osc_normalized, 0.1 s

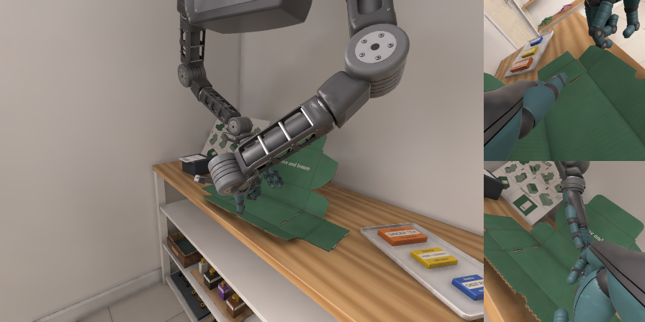R -86 -79 857, 31 8 -95, 92 21 32, 23, tips 16 21 106, 17 73 108, 6 44 74, -10 41 66. L 80 3 854, -2 3 -100, 11 99 3, 28, tips 55 -104 74, 26 -140 101, 4 -153 102, -18 -145 98. Base. Camera -619 -440 1185, 78 56 -29, 59 -81 3

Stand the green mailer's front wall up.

[0.000, 0.000, 0.000, 0.000, 0.000, 0.000, 0.52, 0.000, 0.000, 0.000, 0.000, 0.000, 0.000, 0.000, 0.000, 0.000, 0.000, 0.000, 0.000, 0.002, -0.006, 0.000, 0.000, 0.000, 0.000, 0.41, 0.000, 0.000, 0.000, 0.000, 0.000, 0.000, 0.000, 0.000, 0.000, 0.000, 0.000, 0.000, 0.000, 0.000, 0.000]
